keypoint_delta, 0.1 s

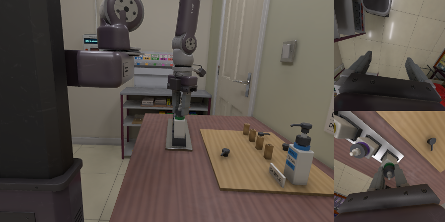R 55 179 701, 0 100 1, 72 0 -69, 30. L -568 38 991, 0 100 0, -100 0 -1, 94. Base. Camera 310, 1 25 97, 100 -4 0

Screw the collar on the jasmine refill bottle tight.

R500501500496499517504499483 L500500500 B500500500
